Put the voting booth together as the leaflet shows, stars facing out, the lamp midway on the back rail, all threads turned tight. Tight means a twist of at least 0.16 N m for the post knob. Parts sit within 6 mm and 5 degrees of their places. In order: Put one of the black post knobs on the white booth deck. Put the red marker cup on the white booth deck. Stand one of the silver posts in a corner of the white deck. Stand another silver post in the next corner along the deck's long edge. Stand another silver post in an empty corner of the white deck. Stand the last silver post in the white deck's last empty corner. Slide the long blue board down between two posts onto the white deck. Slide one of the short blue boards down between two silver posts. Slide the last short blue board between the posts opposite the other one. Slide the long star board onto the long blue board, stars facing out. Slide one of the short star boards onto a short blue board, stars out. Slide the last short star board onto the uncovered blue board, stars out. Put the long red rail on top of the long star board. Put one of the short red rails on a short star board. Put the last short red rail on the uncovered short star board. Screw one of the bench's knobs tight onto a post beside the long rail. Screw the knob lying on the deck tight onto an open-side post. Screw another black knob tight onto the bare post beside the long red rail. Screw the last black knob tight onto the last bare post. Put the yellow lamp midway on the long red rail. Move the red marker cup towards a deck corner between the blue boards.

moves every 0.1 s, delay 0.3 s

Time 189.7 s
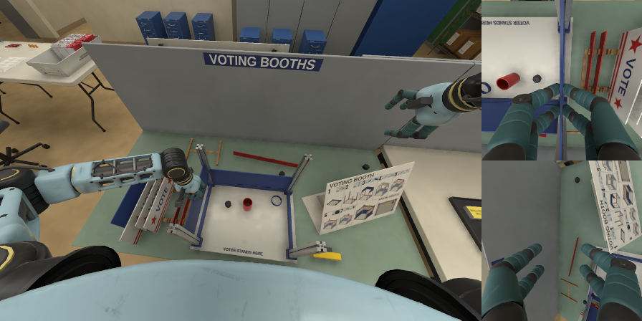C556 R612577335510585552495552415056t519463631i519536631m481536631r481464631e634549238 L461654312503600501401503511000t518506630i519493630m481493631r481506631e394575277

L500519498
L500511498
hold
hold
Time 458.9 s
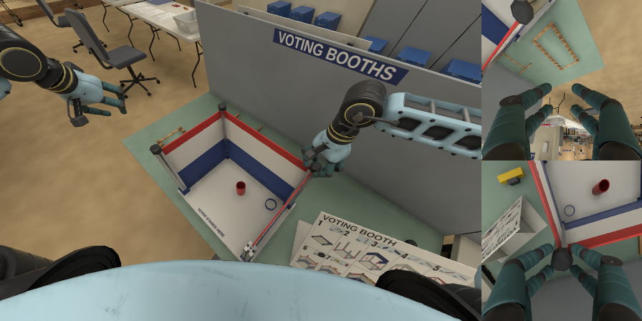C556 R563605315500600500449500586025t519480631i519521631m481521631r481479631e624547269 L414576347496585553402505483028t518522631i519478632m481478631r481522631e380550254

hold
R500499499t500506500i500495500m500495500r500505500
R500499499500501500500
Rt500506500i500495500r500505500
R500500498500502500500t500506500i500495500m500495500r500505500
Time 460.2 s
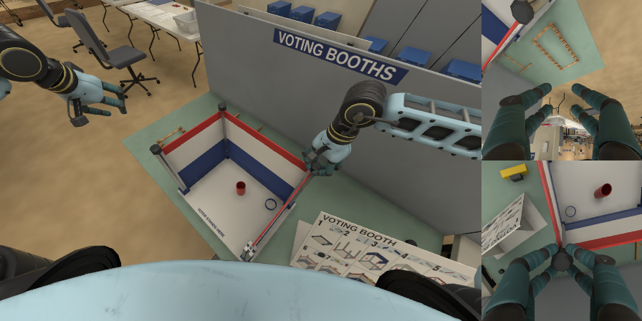C556 R563606315500600500444500583008t519488631i519513631m481515631r481486631e624547269 L414576347496585553402505483028t518522631i519478632m481478631r481522631e380550254

R500498498500569500500t499510496i500484492
R500499498500570500500
R501499498500570500500
R501499499500571500500
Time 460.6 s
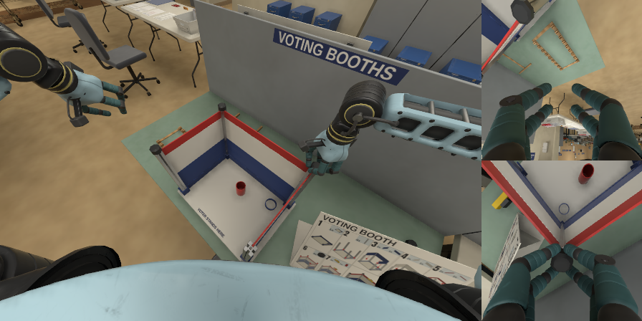C557 R563606315500600500492500600003t520491629i519510630m481513630r481488630e624546269 L414576347496585553402505483028t518522631i519478632m481478631r481522631e380550254

R501499499500571500500e500498500
R500499499500571500500
R500499499500571500500
R500499498500571500500
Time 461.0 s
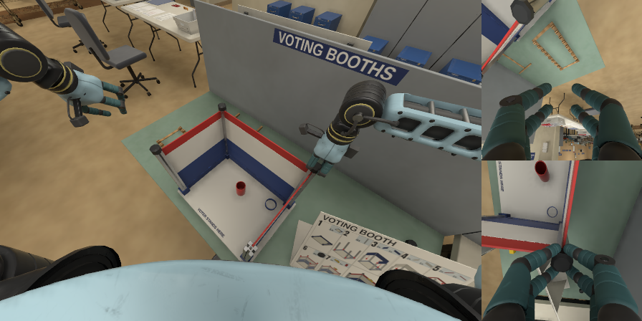C556 R563606315500600500564500577003t520492630i519510630m481513630r481488630e624547269 L414576347496585553402505483028t518522631i519478632m481478631r481522631e380550254

R500499498500570500500
R500499498500569499500e499496501
R500499499500560499500
R500499499500550499500
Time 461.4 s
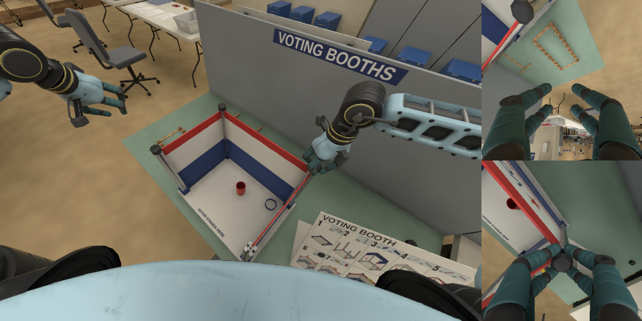C556 R563606315500600500600501508003t520492630i519510630m481513630r481488630e624547269 L414576347496585553402505483028t518522631i519478632m481478631r481522631e380550253

R501498499500541500500
R501498499500537500500
R501498499500536500500
R500499498500536500500
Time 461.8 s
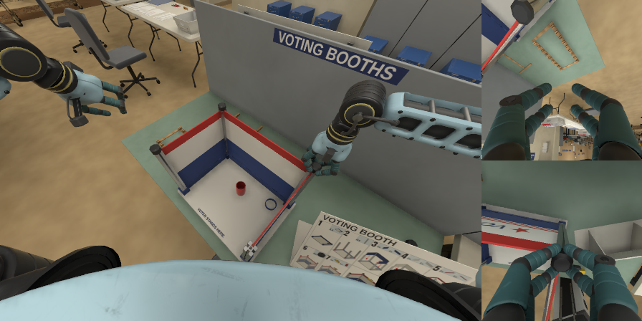C556 R563606315500600500582500443003t520492630i519510630m481513630r481488630e624545269 L414576347496585553402505483028t518522631i519478632m481478631r481522631e380550254

R500499498500536500500
R500499498500536500500
R500499499500536500500
R500499499500536500500e498496502
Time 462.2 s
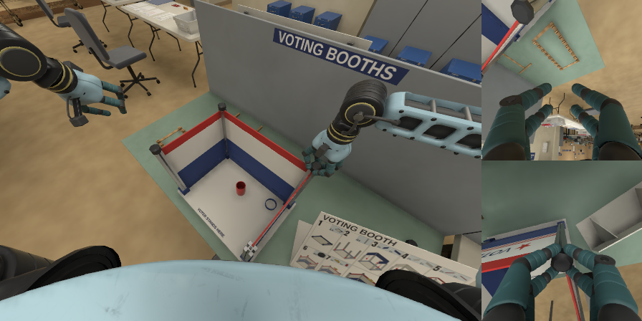C557 R563605315500600500552500415003t520492630i519510630m481513630r481488630e624546269 L414576347496585553402505483028t518522631i519478632m481478631r481522631e380550254

R501499499500536500500
R501499499500536500500
R501499499500536500500
R500499499500536500500
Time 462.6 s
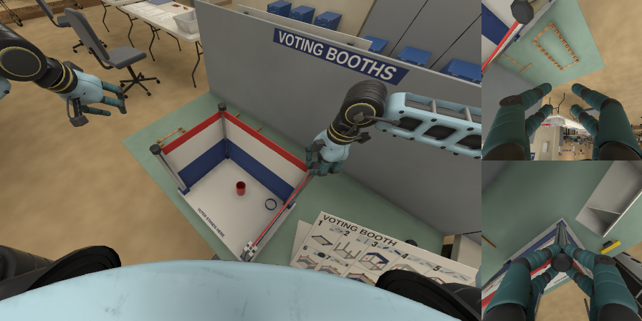C556 R563606315499600500514500401002t520492630i519510630m481513630r481488630e624546269 L414576347496585553402505483028t518522631i519478632m481478631r481522631e380550254

R500499499500536499500
R500499499500535500500
R500499498500529500500
R500499498500522500500
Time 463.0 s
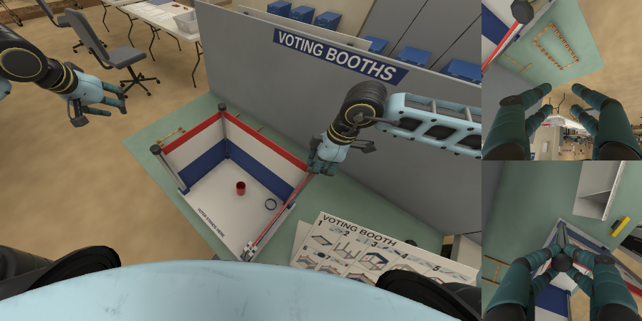C556 R563606315499600500475500403002t520492630i519510630m481513630r481489630e624545269 L414576347496585553402505483028t518522631i519478632m481478631r481522631e380550254

R500499499500495500500
R500499499
hold
hold
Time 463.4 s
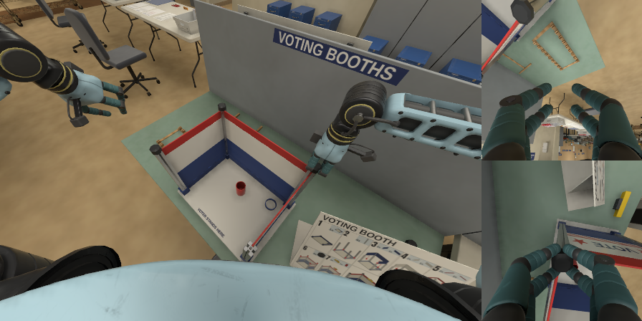C557 R563606315500600500445500416002t519491630i519509629m481513630r481490629e624546269 L414576347496585553402505483028t518522631i519478632m481478631r481522631e380550253

hold
R500499499500507500500
R500499498500513500500
R500499498500512500500
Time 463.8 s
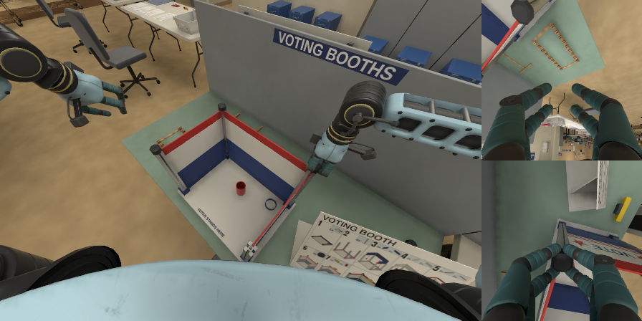C556 R563606315500600500454500411002t520492630i519510630m481512630r481490630e624546269 L414576347496585553402505483028t518522631i519478632m481478631r481522631e380550254

R500499498500508500500
R500499499
hold
hold
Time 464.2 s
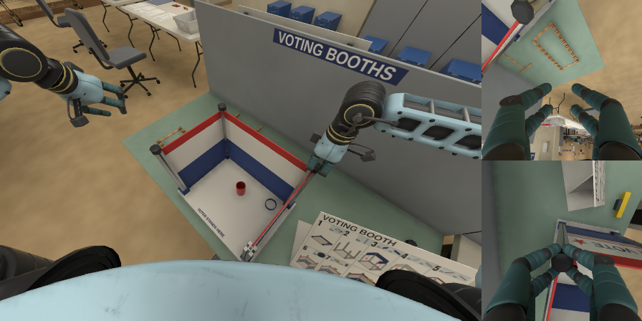C556 R563606315500600500448500415002t520491630i519509629m481513630r481490630e624546269 L414576347496585553402505483028t518522631i519478632m481478631r481522631e380550254

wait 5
R500498498500497500500
R500498498500492500500
R500499498500492500500
hold
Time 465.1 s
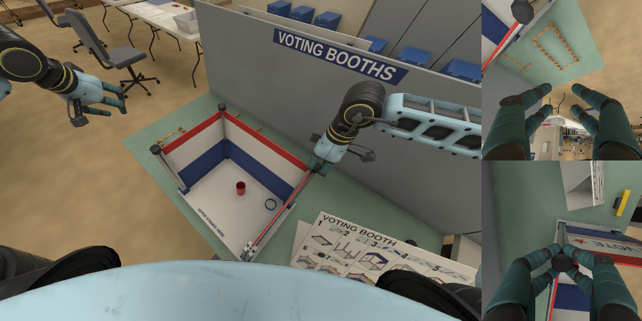C556 R563606315500600500445500416002t520491630i519509629m481513630r481490630e624546269 L414576347496585553402505483028t518522631i519478632m481478631r481522631e380550254

hold
hold
R500499499
hold
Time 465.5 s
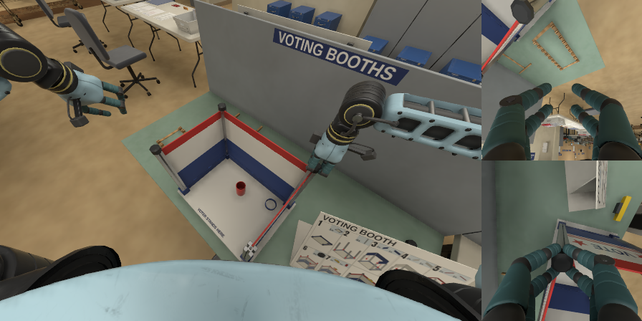C557 R563606315500600500452500412002t520492630i519510630m481512630r481490630e624546269 L414576347496585553402505483028t518522631i519478632m481478631r481522631e380550253

Rt499505498i500492497m500492497r500508497
Rt500499500i500499500m500499500r500499500
Rt500498500i500502500m500502500r500498500
Rt500496500i500504500m500504500r500496500
Rt499489500i500511500m500511500r500490500
Rt499486501i500514501m500513501r500487501
Ri500516501m500513501r500486501
Rt499496501i500509501m500506501r500494501
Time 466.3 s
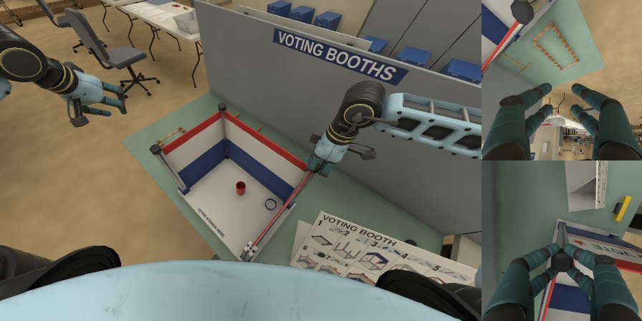C556 R563606315500600500452500412007t520488630i519511630m481515630r481488630e624546269 L414576347496585553402505483028t518522631i519478632m481478631r481522631e380550254

R500494499i500502500m500499500r500499500
R501485499t500501500i500498500m500496500r500502500
R501477499r500502500
R501475499
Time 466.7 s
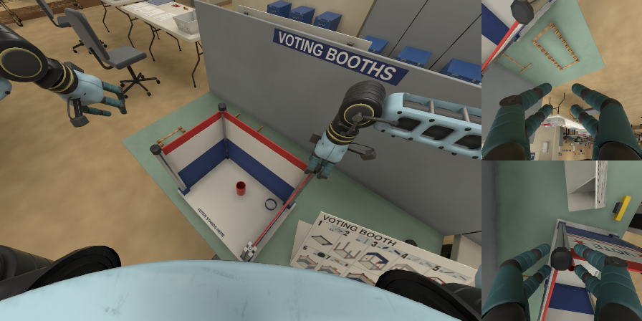C556 R563606315500600500452500412033t519476631i519526631m481527631r481475631e624546269 L414576347496585553402505483028t518522631i519478632m481478631r481522631e380550254

R500479498
R500487499
hold
hold
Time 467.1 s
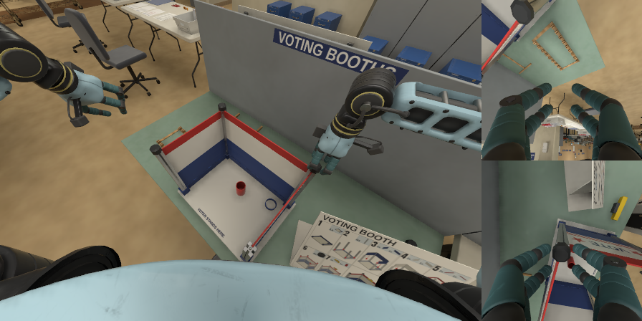C556 R563599315500600500452500412030t519477631i519524631m481524631r481477631e624544269 L414576347496585553402505483028t518522631i519478632m481478631r481522631e380550254

hold
B499499500
B495492496
R501499498 B488480490
B480467484
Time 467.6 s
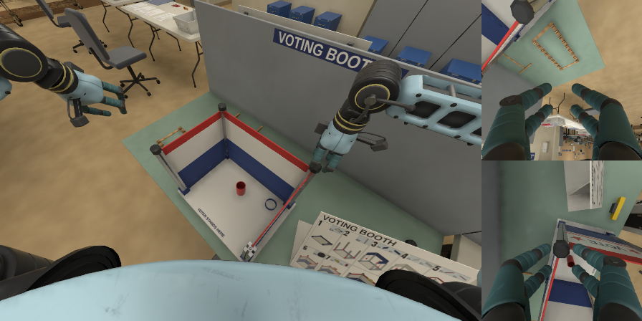C556 R563597315500600500452500412030t519477631i519524631m481523631r481477631e624543269 L414576347496585553402505483028t518522631i519478632m481478631r481522631e380550254

B474458480
B472455478
B474459480
B481470486
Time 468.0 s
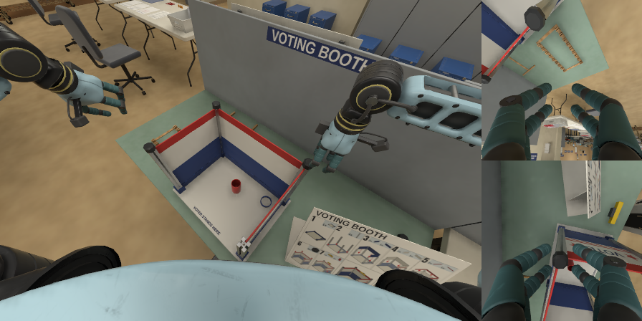C557 R564597314501600499452500412030t519477631i519524631m481523631r481477631e630543264 L415577347496585552402506483028t518522631i519478632m481478631r481522631e385550251

B490484493
hold
hold
hold
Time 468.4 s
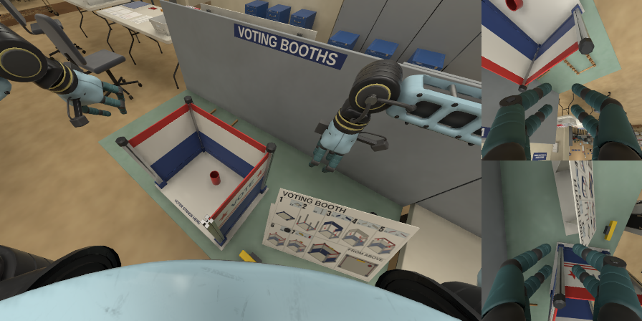C556 R562597316499600500452500412030t519477631i519524631m481523631r481477631e622544269 L413575347495585553402505483028t518522631i519478632m481478631r481522631e379550255

hold
hold
hold
hold
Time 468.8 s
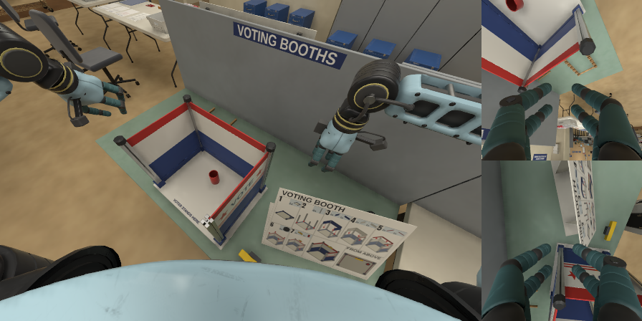C557 R563597315501600499452500412030t519477631i519524631m481523631r481477631e625543268 L414577347496585552402506483028t518522631i519478632m481478631r481522631e382550253

hold
hold
hold
hold
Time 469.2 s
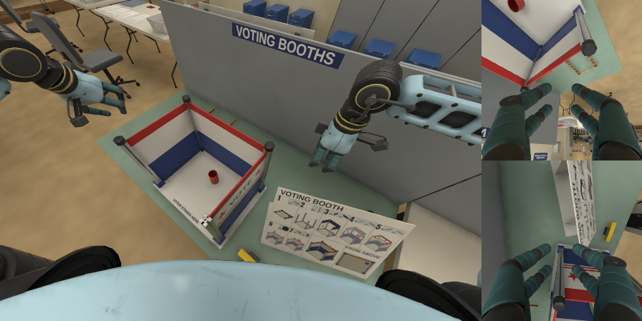C556 R563597315500600500452500412030t519477631i519524631m481523631r481477631e623544269 L413576347495585553402505483028t518522631i519478632m481478631r481522631e380550254

hold
R501503499e499503501 L501503499e500504502
R500511499e499511501 L500511499e500511502
R500520499e500520501 L500520499e500520501
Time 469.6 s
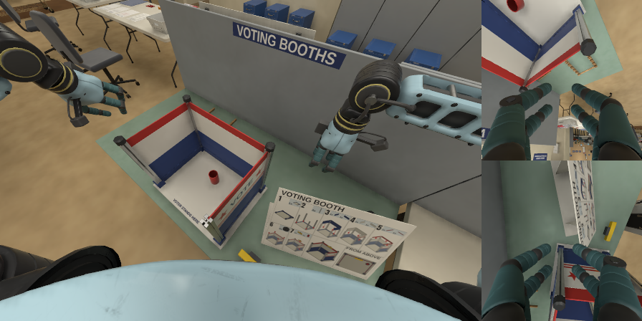C557 R563597315500600500452500412030t519477631i519524631m481523631r481477631e624543269 L414576347496585552402505483028t518522631i519478632m481478631r481522631e381550253

R500527499e500527501 L500527499e500526501
R501530499e500529501 L501529499e500528501
R501527499e500527501 L501526499e500528501
R501519499e500521501 L501519498e500523502
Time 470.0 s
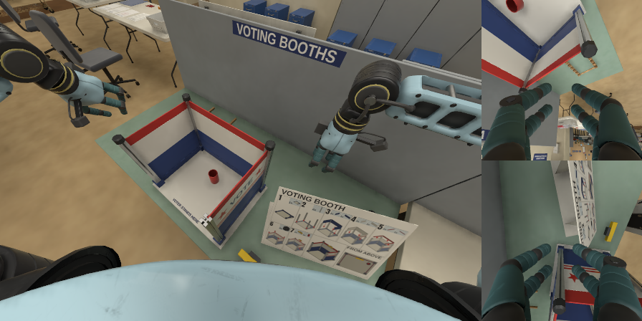C556 R563597315500600500452500412030t519477631i519524631m481523631r481477631e624544269 L414577347496585553402505483028t518522631i519478632m481478631r481522631e380550254

hold
hold
hold
hold
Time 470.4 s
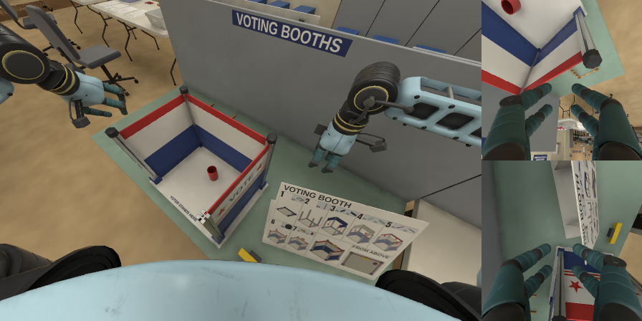C556 R563598315500600500452500412030t519477631i519524631m481523631r481477631e624545269 L414577347496585553402505483028t518522631i519478632m481478631r481522631e380551254

R514498500500501500500
R529499502501502500500
R549511503
R563528503501503500500
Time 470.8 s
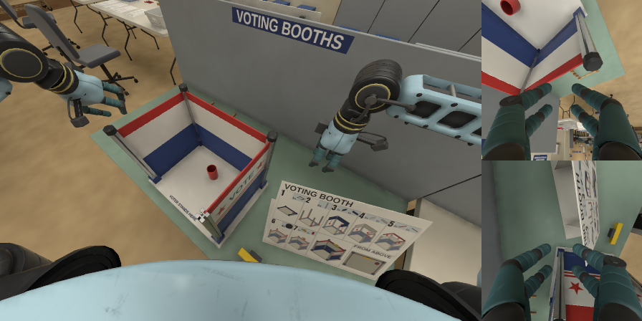C556 R563597315500600500452500412030t519477631i519524631m481523631r481477631e624544269 L414576347496585553402505483028t518522631i519478632m481478631r481522631e380550254

R571542502501503500500
R574550501501503500500 L501499499
R574553499501502500500
R573554497501502500500
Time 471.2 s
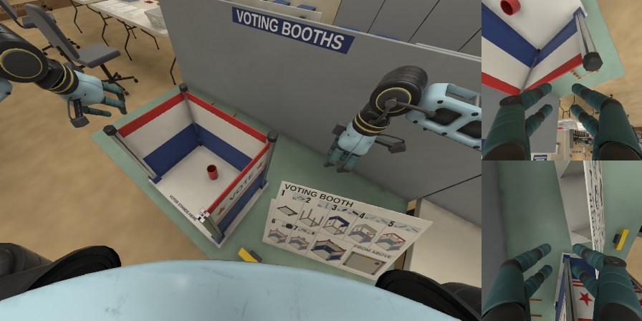C556 R575600317500600501450500413030t519477631i519524631m481523631r481477631e629546261 L414577347496585553402506483028t518522631i519478632m481478631r481522631e380550254

R573554495501502499500
R573554492
R573554490
R573553488501501499500
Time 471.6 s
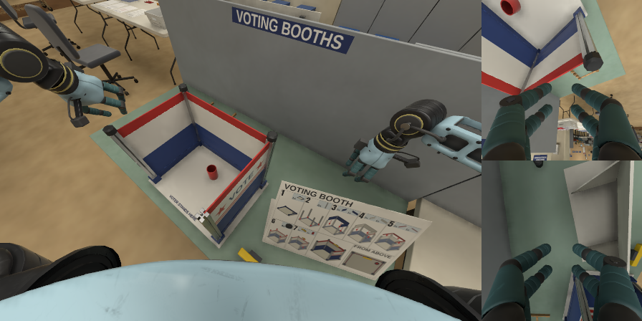C556 R601618318498600501447500415030t519477631i519523631m481523631r481477631e633552249 L414576347496585553402505483028t518522631i519478632m481478631r481522631e380550254

R573553485
R573553483
R572553480500500498500
R569553478
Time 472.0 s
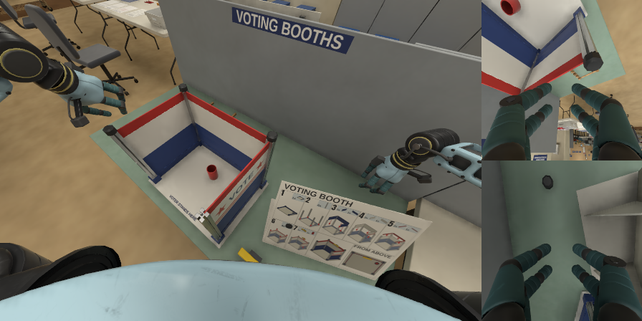C556 R621633316498600501447500415030t519477631i519523631m481523631r481477631e633555243 L414576347496585553402505483028t518522631i519478632m481478631r481522631e380550254

R561552477e496511518
R551551478500499498500
R537545482
R523538488
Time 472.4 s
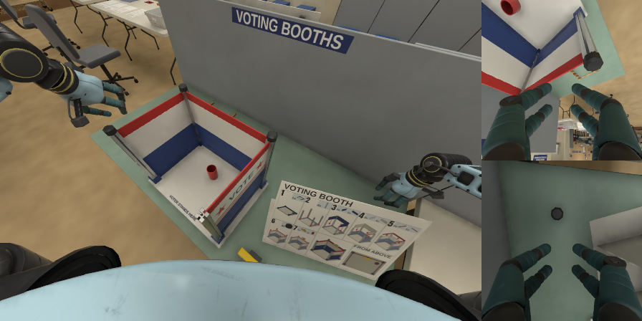C556 R644650310498600501446499416030t519477631i519523631m481523631r481477631e633558244 L414576347496585553402505483028t518522631i519478632m481478631r481522631e380550254

R511525493
R504513497
hold
R500501499500500499500
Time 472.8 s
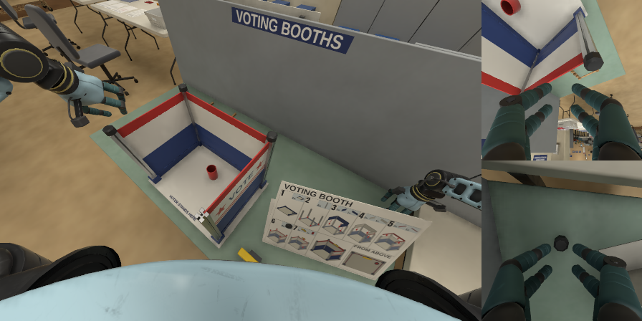C556 R658666304499600500447499415030t519477631i519523631m481523631r481477631e631563251 L414576347496585553402505483028t518522631i519478632m481478631r481522631e380550254

hold
hold
R499503500500494500500
R499507500500488500500
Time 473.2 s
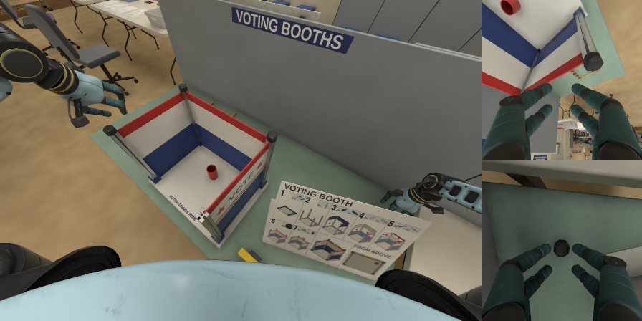C556 R659669304500600500447500415030t519477631i519523631m481523631r481477631e630564253 L414576347496585553402505483028t518522631i519478632m481478631r481522631e380550254

R499510500500483500500
R498512501500482500500
R498517500500486500500
R499521500500491500500
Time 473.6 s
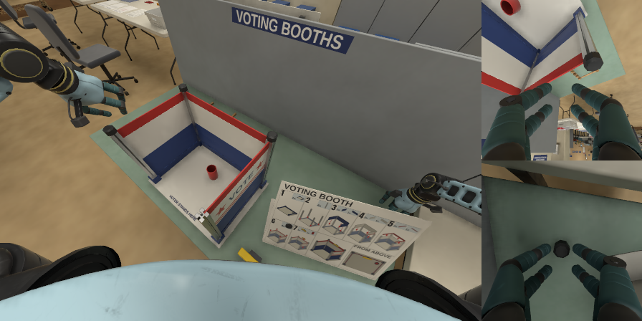C556 R659671304500600500453500412030t519477631i519523631m481523631r481477631e630565253 L414576347496585553402505483028t518522631i519478632m481478631r481522631e380550254

R499522499
R500519499500498499500
R499512499
hold
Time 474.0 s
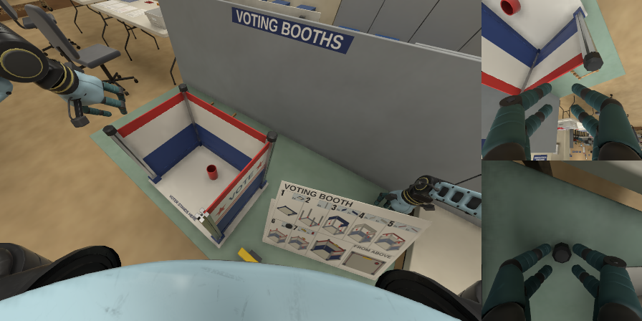C556 R659676304499600500467499406030t519477631i519523631m481523631r481477631e628569256 L414576347496585553402505483028t518522631i519478632m481478631r481522631e380550254

R499502499
hold
hold
hold
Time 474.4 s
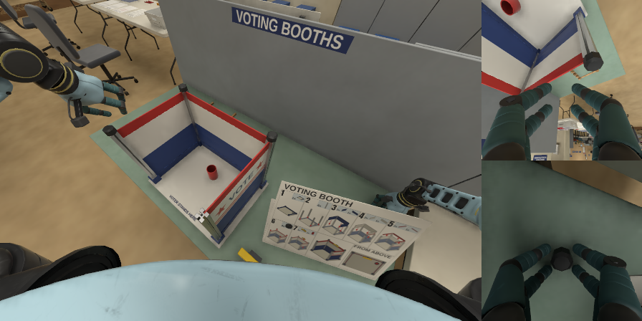C556 R658680304500600500468500405030t519477631i519523631m481523631r481477631e626573259 L414576347496585553402505483028t518522631i519478632m481478631r481522631e380550254

hold
Rt500505500i500496500m500495500r500504500
hold
Rm500495500r500504500
Rt500505500i500496500m500495500r500504500
Rt500505500i500496500m500495500r500504500
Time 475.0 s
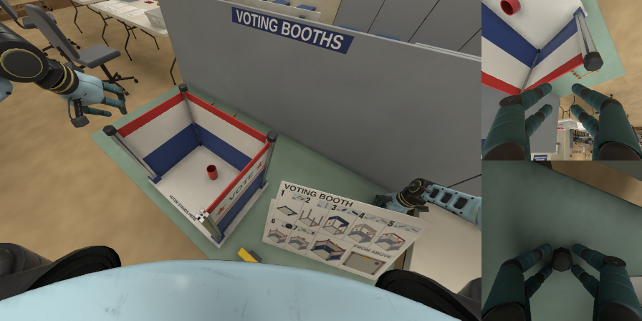C556 R658681304500600500468500405027t519479631i519522631m481522631r481478631e626573259 L414576347496585553402505483028t518522631i519478632m481478631r481522631e380550254

Ri500496500m500495500r500504500
Rt500505500i500496500m500495500r500504500
Rt500505500i500496500m500501500r500504500
Rt500505500i500496501m500501500r500504501
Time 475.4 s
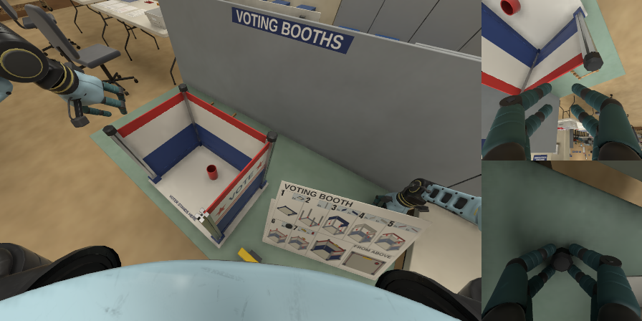C556 R658681304500600500468500405018t519484631i519518631m481517631r481482631e626573259 L414576347496585553402505483028t518522631i519478632m481478631r481522631e380550254

Rt500506499i500501500r500505500
Rt500506500r500499500
Rt500502499i500497499m500497499r500502499
Rt500506497i500488496m500489496r500509496
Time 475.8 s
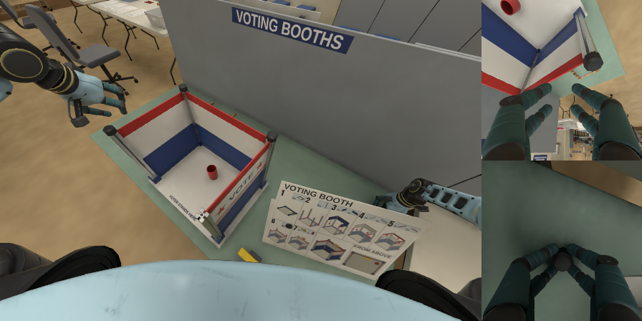C556 R658681304500600500468500405011t519488632i519515631m481516632r481486631e626573259 L414576347496585553402505483028t518522631i519478632m481478631r481522631e380550254

Rt499510494i500481493m500482493r500517493
Rt499513494i500478491m500478491r500520491
Rt499512494i500480491m500480491
R500496500
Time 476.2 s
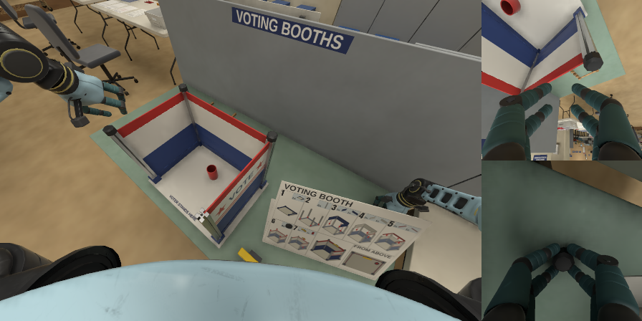C556 R658681304500600500468500405007t519491631i519514631m481516631r481488631e626573259 L414576347496585553402505483028t518522631i519478632m481478631r481522631e380550254

R500483500i500482492m500482492
R500467500500498500500t499509496i500485493m500485493r500515493
R497452503501492501500
R492445507500484501500t499510495i500483492m500483492r500517492
